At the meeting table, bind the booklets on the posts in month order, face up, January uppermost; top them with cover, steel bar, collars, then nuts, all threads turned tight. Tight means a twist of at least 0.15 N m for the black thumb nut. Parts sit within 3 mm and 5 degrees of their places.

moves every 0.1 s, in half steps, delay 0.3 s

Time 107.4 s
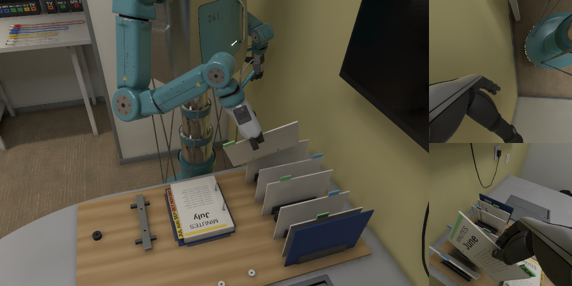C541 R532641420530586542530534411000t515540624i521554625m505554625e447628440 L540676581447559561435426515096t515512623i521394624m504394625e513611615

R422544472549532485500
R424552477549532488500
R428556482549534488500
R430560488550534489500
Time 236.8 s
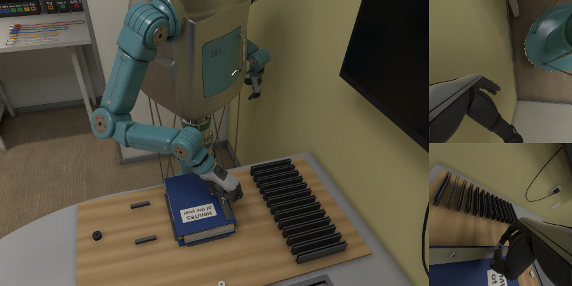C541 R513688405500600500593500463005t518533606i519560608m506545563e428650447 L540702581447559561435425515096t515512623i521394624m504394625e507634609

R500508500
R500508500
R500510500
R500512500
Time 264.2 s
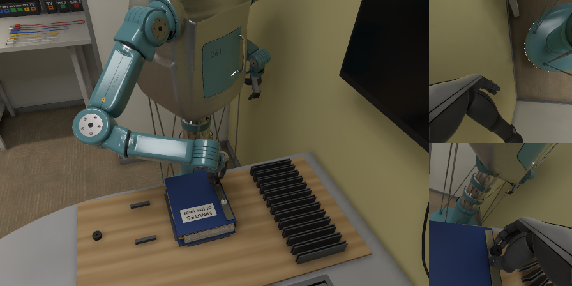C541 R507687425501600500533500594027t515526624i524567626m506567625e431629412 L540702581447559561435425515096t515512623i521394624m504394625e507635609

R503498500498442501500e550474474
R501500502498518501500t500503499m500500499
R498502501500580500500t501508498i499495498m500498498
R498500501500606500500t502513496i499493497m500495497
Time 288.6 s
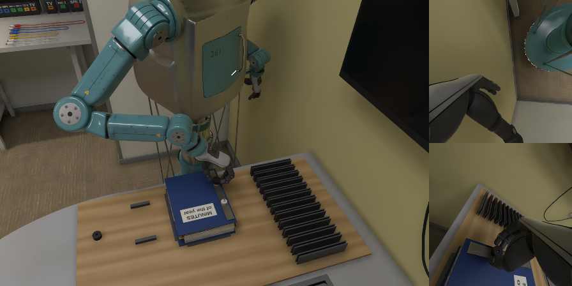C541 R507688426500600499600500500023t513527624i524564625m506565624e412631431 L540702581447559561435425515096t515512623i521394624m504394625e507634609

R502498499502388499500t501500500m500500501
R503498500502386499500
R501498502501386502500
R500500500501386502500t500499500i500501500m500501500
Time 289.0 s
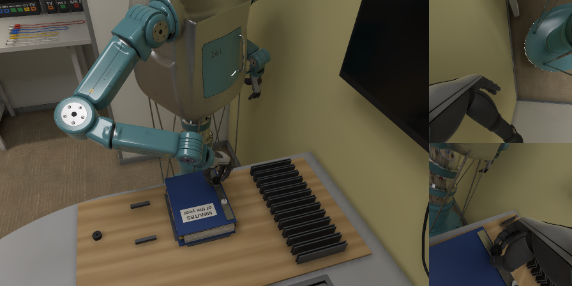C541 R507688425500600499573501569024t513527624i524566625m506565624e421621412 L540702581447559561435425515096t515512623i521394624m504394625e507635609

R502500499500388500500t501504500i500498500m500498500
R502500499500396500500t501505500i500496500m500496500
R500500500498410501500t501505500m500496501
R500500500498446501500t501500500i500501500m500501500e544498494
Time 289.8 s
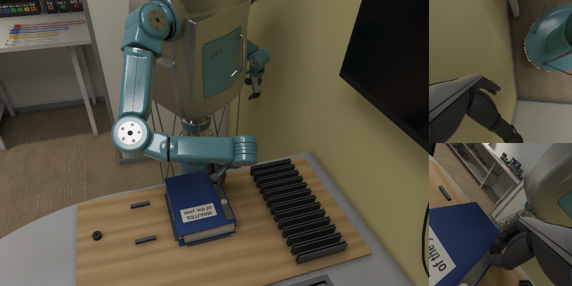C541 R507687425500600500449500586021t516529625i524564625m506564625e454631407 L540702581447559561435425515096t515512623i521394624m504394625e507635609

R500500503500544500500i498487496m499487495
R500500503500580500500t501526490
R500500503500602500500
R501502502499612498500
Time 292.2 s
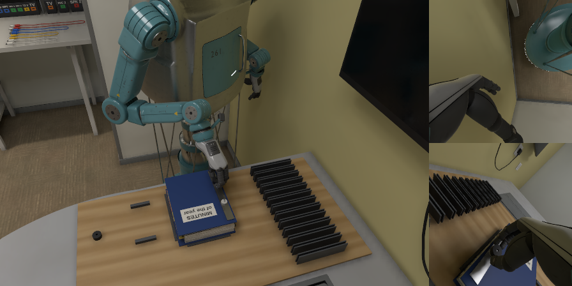C541 R507687425500600500546500411024t512527624i524565625m505567625e429654473 L540702581447559561435425515096t515512623i521394624m504394625e507634609

R500500500500460500500m501500500
R500500500500428500500t502500500i500501500e426456398
R499500498502404499500
R499500498502392499500
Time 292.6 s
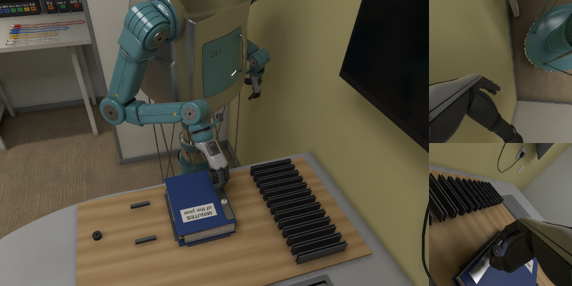C541 R507687425500600500553500415027t513525624i524567625m506567625e428653471 L540702581447559561435425515096t515512623i521394624m504394625e507635609

R501500502502386499500
R501500502502386499500
R498500497502392499500e527398358
R497498492500398500500
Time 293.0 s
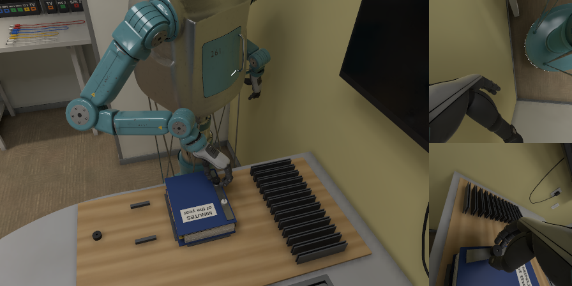C541 R507688425500600499595500469027t515525624i524568625m506567625e413640445 L540702581447559561435425515096t515512623i521394624m504394625e507634609

R499498496501396502500e554484443
R500498497503390500500
R502498503504386499500
R503498500502386499500
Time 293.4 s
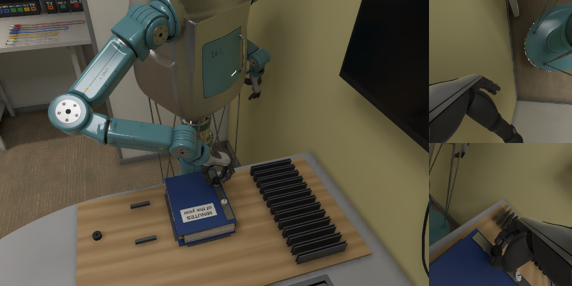C541 R507688425499600498590501544027t515525624i524568625m506567625e417621416 L540702581447559561435425515096t515512623i521394624m504394625e507635609

R503500500500386500500
R501500502500386500500
R501500502501390502500t500505500i500496500m500495500
R502500499500398503500
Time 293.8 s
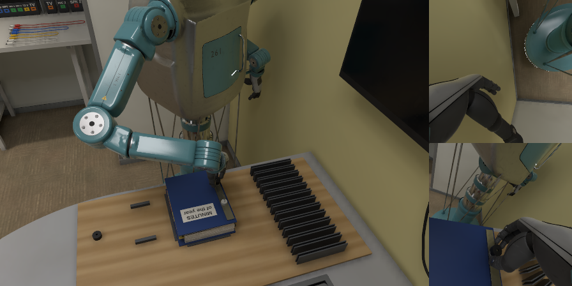C541 R507687425501600500530500595027t515525624i524568625m506567625e432626410 L540702581447559561435425515096t515512623i521394624m504394625e507634609

R502500499498426501500i500496500m500495500e561500491
R500500500498466501500t500499500i500496500
R499500498498492501500t500506498i499497499m500497498
Rt501515496i499494498m500494497
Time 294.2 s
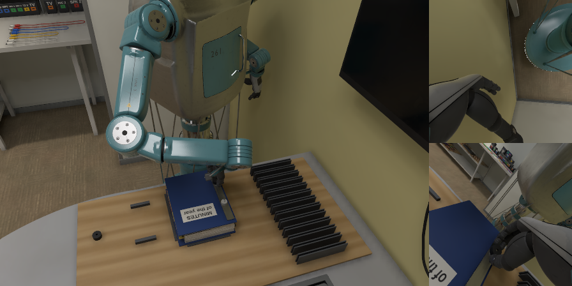C541 R507688425500600501456500590021t515529624i524565625m506564625e451631408 L540702581447559561435425515096t515512623i521394624m504394625e507634609

Rt502523493i498491497m499491496
R500500500500524500500t502524491i498489496m499489495
R498500501500562500500t502526490i498488496m499487494
R498500501500594500500t503525490
R498500501500608500500
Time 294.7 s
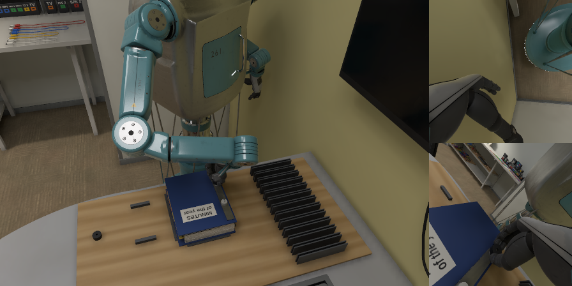C541 R507688425500600500449500586017t516531624i524563625m506563625e454630407 L540702581447559561435425515096t515512623i521394624m504394625e507634609

R498500501500614500500
R500500503500614500500
R501500502500614500500
R500500500500612500500
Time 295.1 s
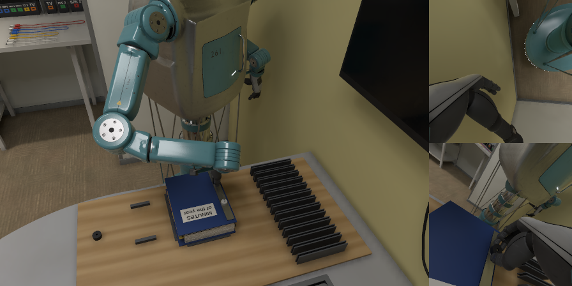C541 R507688425500600500495500600016t514532624i524563625m505562625e441628408 L540702581447559561435425515096t515512623i521394624m504394625e507634609

R501500502500608500500e431470525
R502500503500604497500e440516559
R502500503500606497500e446562597
R502500503500610500500
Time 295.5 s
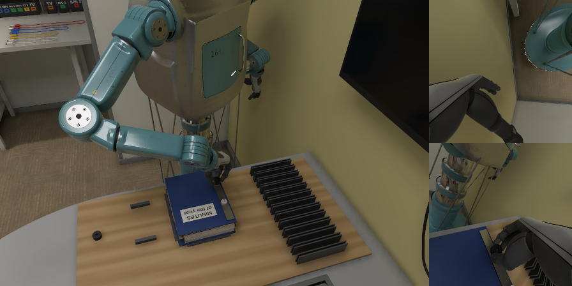C541 R507688425499600500577501564016t514532624i524563625m505562625e423620411 L540702581447559561435425515096t515512623i521394624m504394625e507634609

R503500500500616500500
R502500499500618500500
R502500499500614500500t505516495i498494498m501493497
R502500499498608501500t501503500i500499500m500499500
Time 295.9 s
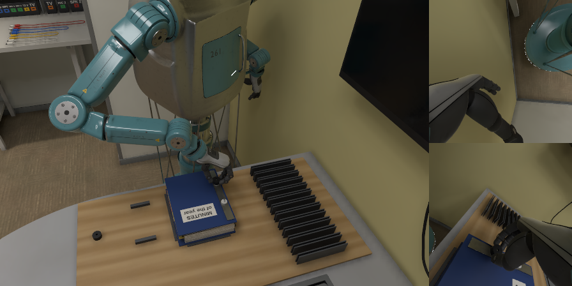C541 R507688425500600500600500494016t512531624i524562625m505562624e412630428 L540702581447559561435425515096t515512623i521394624m504394625e507635609

R500498500500588503500t500499500i500501500m500501500
R500498500501550502500t501499500i500501500m499502500
Rt502498500i500502500m499502500
Rt502498500i500503500m500502500
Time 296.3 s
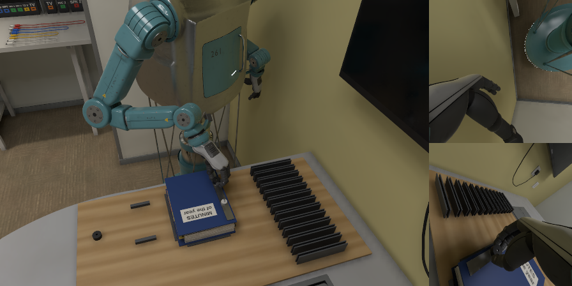C541 R507688425501600500565499424017t511530624i524562625m506562625e421650463 L540702581447559561435425515096t515512623i521394624m504394625e507634609

Rt502498500i500503500m500502500
Ri500501500
R501502502
R501502502500496500500t501499500
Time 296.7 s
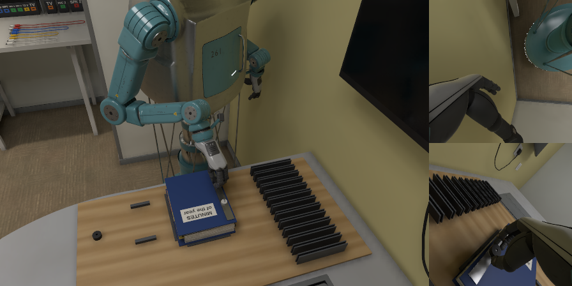C541 R507687425500600500546500411021t511528624i524564625m505564625e428654471 L540701581447559561435425515096t515512623i521394624m504394625e507634609

R500500500500488500500t502499500i500501500m501501500
R499500498500460500500m501502500
R499500498500428500500t502500500
R500500500500404500500i499501500
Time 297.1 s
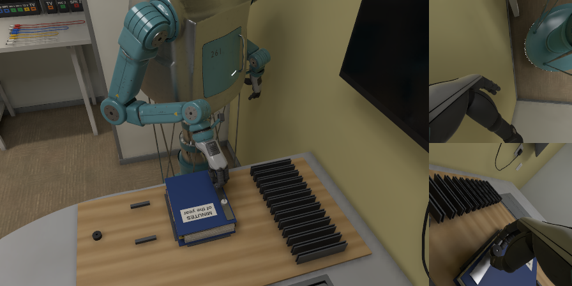C541 R507688425500600500547500412024t512526624i524566625m505566625e428654471 L540702581447559561435425515096t515512623i521394624m504394625e507635609

R500500500500392500500
R501500502502386499500
R500500500502386499500
R498500497503392500500e526394356
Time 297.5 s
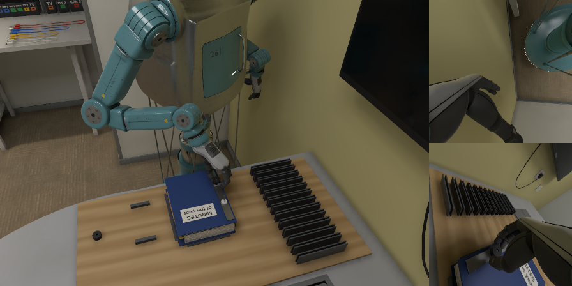C541 R507688425499600499581500442027t514526624i524567625m506568625e416646454 L540702581447559561435425515096t515512623i521394624m504394625e507635609

R498500494503398500500
R499498496502396499500
R500498497502390499500e564520468
R503498500502386499500
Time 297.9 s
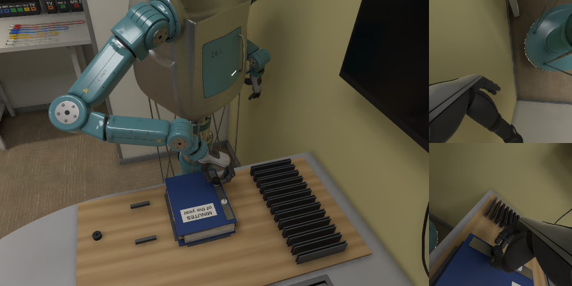C541 R507688425499600499598501519027t515526624i523567625m506568625e414624420 L540701581447558561435425515096t515512623i521394624m504394625e507634609

R504498502502386499500
R501498502501386502500
R500500500501386502500t500499500i500501500
R502500499500390500500t500504500i500497500m500496500
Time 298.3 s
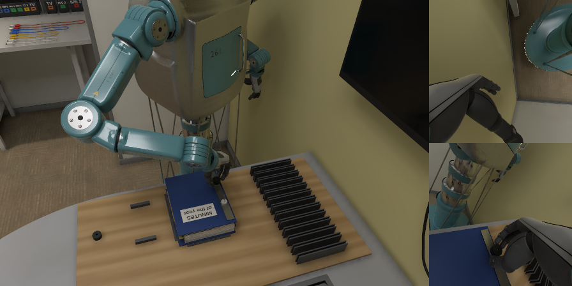C541 R507688425500600499557500582027t515526624i523567625m506568625e427624411 L540702581447559561435425515096t515512623i521394624m504394625e507634609

R503500500498398501500
R502500499498426501500m500496500e561500491
R500500500498466501500t500499500i500497500m500496500
R500500500498492501500i500497500m500501500
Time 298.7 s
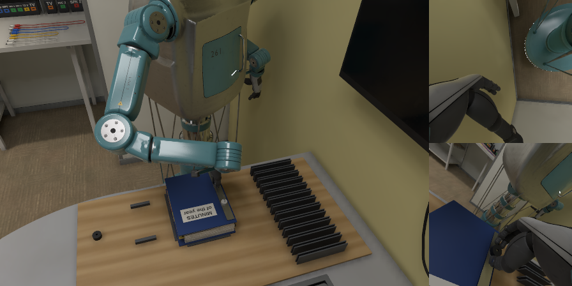C541 R507688425501600501480499598026t515526624i523567625m506567625e446630408 L540702581447559561435425515096t515512623i521394624m504394625e507634609

R500500500t500505499i500499500m500498499
Rt501516496i499495498m500494497
R500500500500524500500t502524492i499490496m500489495
R500500500500562500500t502518495i499492498m500491497
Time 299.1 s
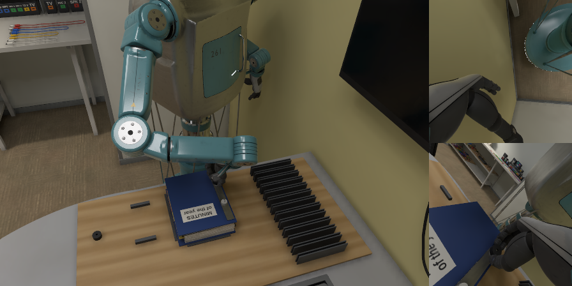C541 R507687425500600500449500586022t515527624i524564625m506563625e454630407 L540702581447559561435425515096t515512623i521394624m504394625e507634609

R498500501500592500500i499492498
R500500500500608500500t504519494m499490496
R501500502500614500500t506521493i498492497m499488495
R501500502500614500500t508524491i498491496m499487494
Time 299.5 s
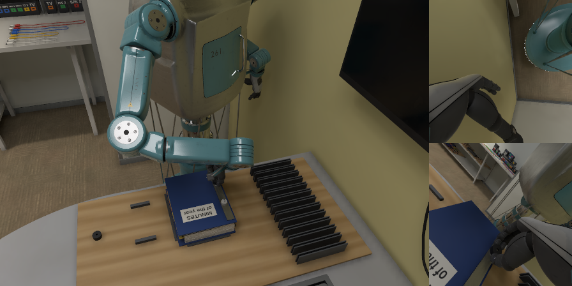C541 R507688425500600500467500594017t514531624i524562624m506564625e450630407 L540702581447559561435425515096t515512623i521394624m504394625e507634609

R500500500500612500500t509525490i497490496m500487494
R502500499499610498500
R503500500499606498500t511524491m500486494e434468523
R504500502502604499500e440512554
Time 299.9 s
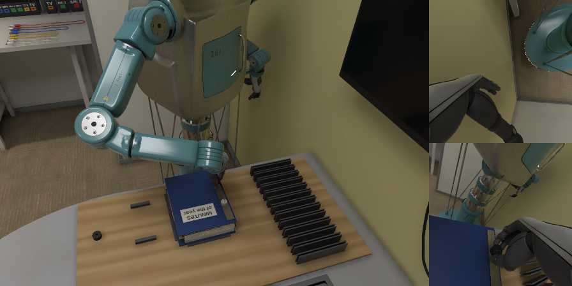C541 R507688425499600500535501594016t510531623i524561624m506563625e431625409 L540702581447559561435425515096t515512623i521394624m504394625e507634609

R503500500502596499500t513524491e450548579
R502500499502576499500
R502500496500554500500t515525490
R500500500500480500500e508484478
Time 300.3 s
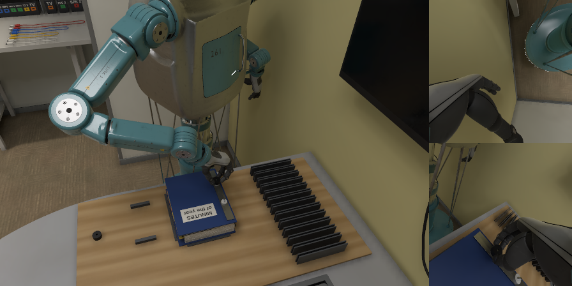C541 R507688425499600499594501534015t509532623i524561624m507563625e416620415 L540701581447559561435425515096t515512623i521394624m504394625e507634609

hold
Rt515525490i498489496
hold
hold
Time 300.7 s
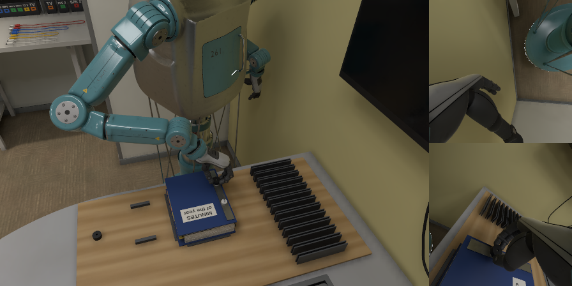C541 R507688425500600499600500507015t510532623i523562624m507562624e413626424 L540702581447559561435425515096t515512623i521394624m504394625e507634609

R501502507501524502500
R502502509502550503500
R499500508501562502500
R501500507501560502500t515526489
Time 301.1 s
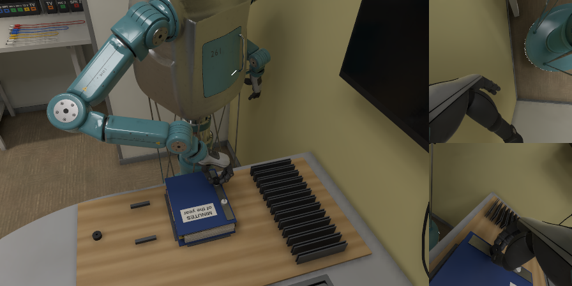C541 R507688425501600499599500515016t513532623i523563624m507561624e413623421 L540702581447559561435425515096t515512623i521394624m504394625e507634609

R499500506503540500500
Rt518526490m498487494
hold
Rt519526490
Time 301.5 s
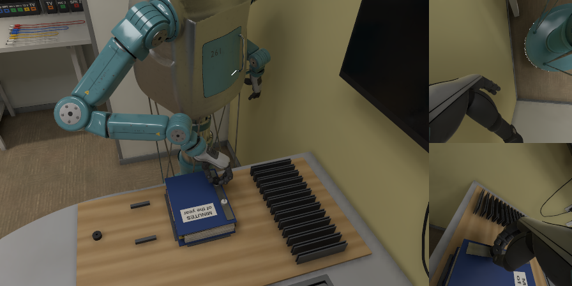C541 R507688425500600500599500483015t509532623i523562624m507562625e411634435 L540702581447559561435425515096t515512623i521394624m504394625e507634609

hold
hold
R501500502500500500500
hold
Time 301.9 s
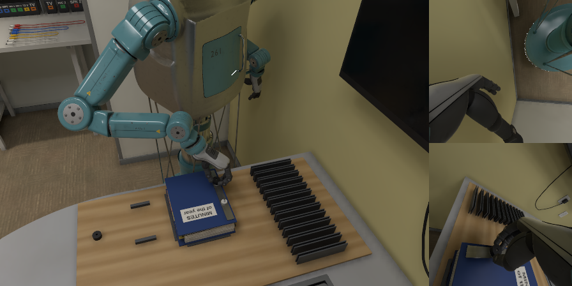C541 R507688425500600500596500471015t510533623i524562624m505562624e411635437 L540701581447559561435425515096t515512623i521394624m504394625e507634609

R501500504t518526489i497487496m500490495
hold
Rt513523491i497487496m500493497
R502500509t507511497i499494498m500497499
R503500510501498502500t500499500i500500499m500501500
R503502510501496502500i500501500m500501500
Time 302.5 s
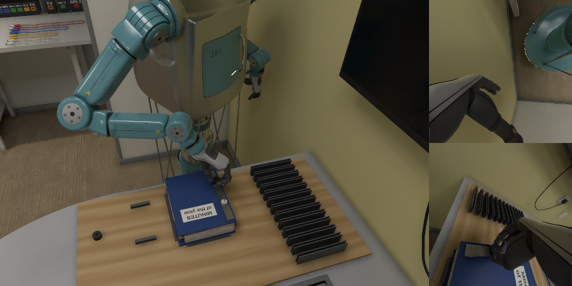C541 R507688424500600500596500472013t512533623i524564625m505559623e411635437 L540701581447559561435425515096t515512623i521394624m504394625e507634609

R503500510503494500500t501498500i500502500m500502500
R502500509503494500500t502498500i500502500m500502500
R502500509501494502500t502497500i500504500m500504500
R501502507501496502500t502497500i500502500
Ri500500501m501502500
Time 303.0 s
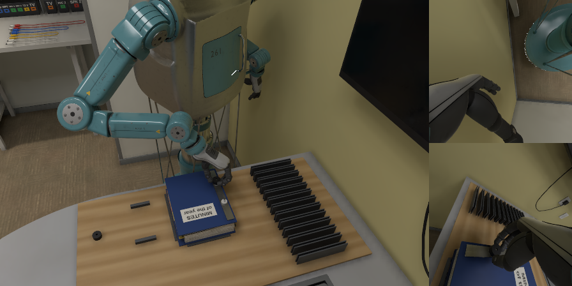C541 R507687425500600500596500474017t510530623i524565625m504560624e411635436 L540701581447559561435425515096t515512623i521394624m504394625e507634609

Ri500498500
hold
Rt500499500i500500499m500501499
R498486497501498502500t501496500i500503500m501505500
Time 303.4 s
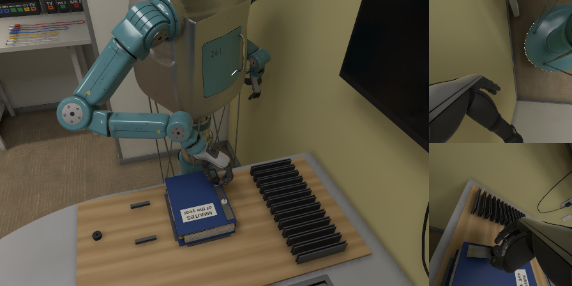C541 R507687426500600500597500476024t512527624i524568625m504565624e411634435 L540702581447559561435425515096t515512623i521394624m504394625e507634609

R494468492504496502500t502496501i500504501m501506501
R475466471503488508500
R451478449504480512500m500502501
R435490436503474513500t501500500i500501500m500500501
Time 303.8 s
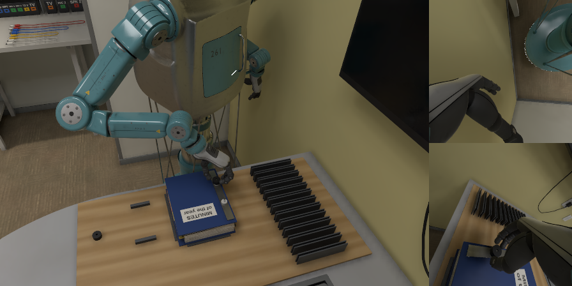C541 R507687425499600501597501477026t512526623i524567624m505567623e411634435 L540702581447559561435425515096t515512623i521394624m504394625e507634609

R429496434503474513500e480384442
R431500440503476510500e485404464
R435502449503480508500
R439504456502482506500
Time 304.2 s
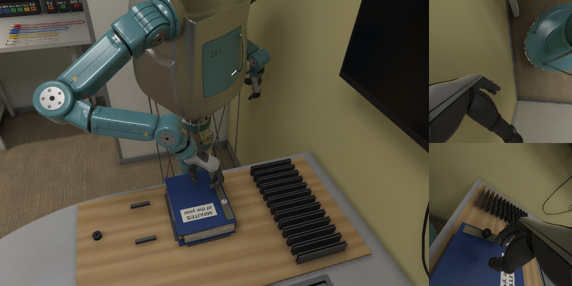C541 R496681415491600502599509492033t514523624i524570625m506571625e407616422 L540702581447559561435425515096t515512623i521394624m504394625e507634609

R437506460502484506500e478498524
R431508463504484505500e477522538
R425512462504484502500e478524540
R421514463503484500500e480530543
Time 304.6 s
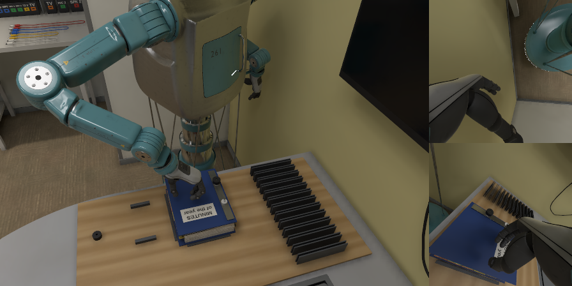C541 R484682405486599503599514505033t515523624i524571625m506571625e404602418 L540702581447559561435425515096t515512623i521394624m504394625e507634609

R415518465503484500500e483532543
R410520468503486498500
R404520471503486498500
R401522473501486494500
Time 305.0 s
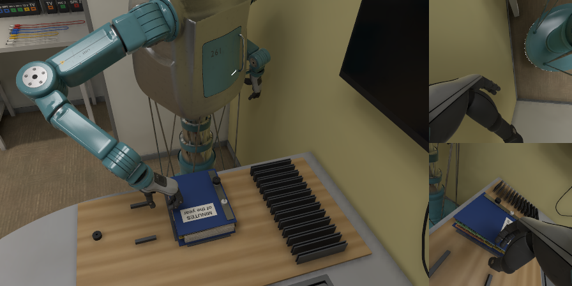C541 R466684396484599504597515518033t515523624i524571625m506571625e399607427 L540702581447559561435425515096t515512623i521394624m504394625e507634609

R400524476499484493500
R401526480498484491500
R404526483497486490500
R416526489496488488500
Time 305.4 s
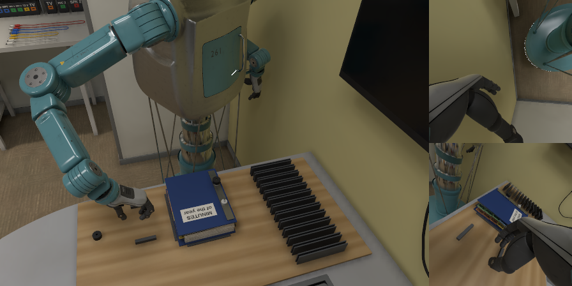C541 R446689390488599504596511528033t515523624i524571625m506571625e397611433 L540702581447559561435425515096t515512623i521394624m504394625e507634609

R430526494495488491500
R448526498498490494500
R466524498499494496500
R482516499
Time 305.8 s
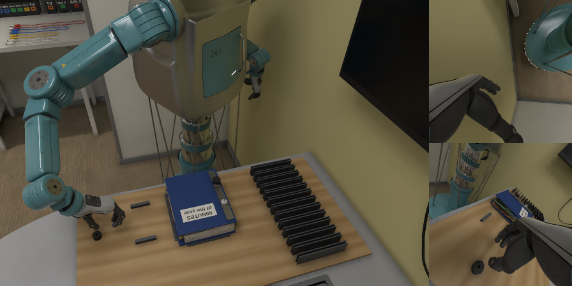C541 R429693387495600502593504536033t515523624i524571625m506571625e397615436 L540702581447559561435425515096t515512623i521394624m504394625e507634609

hold
R498502501498498501500
hold
R500500500500500500500
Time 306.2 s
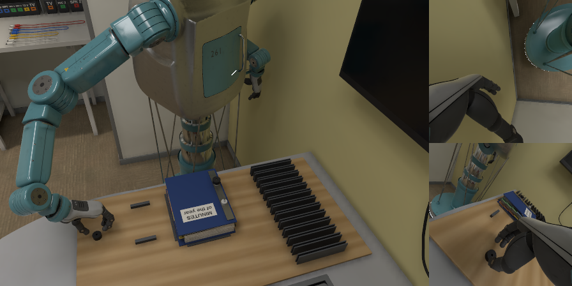C541 R421698387499600501592500540033t515523624i524571625m506571625e399618435 L540702581447559561435425515096t515512623i521394624m504394625e507634609

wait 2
R502508496
R499518493499500498500
R499522493
R500520497
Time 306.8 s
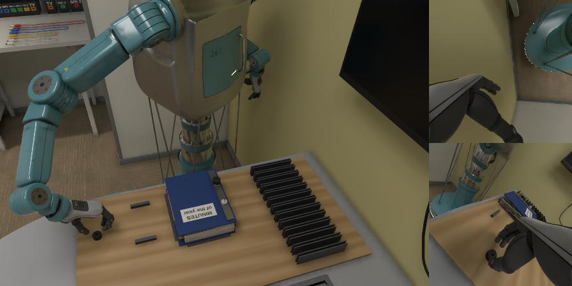C541 R421698387499600500591501541033t515523624i524571625m506571625e399618435 L540702581447559561435425515096t515512623i521394624m504394625e507634609

R500518500
R500516500
hold
hold
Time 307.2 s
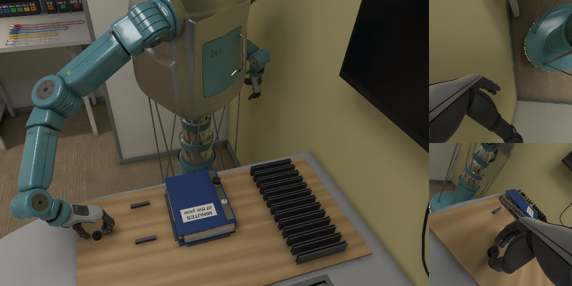C541 R421702386500600500591500540033t515523624i524571625m506571625e401620433 L540702581447559561435425515096t515512623i521394624m504394625e507634609

R498500501
Rt501505500i500495500m500495500
hold
Ri500495500m500495500
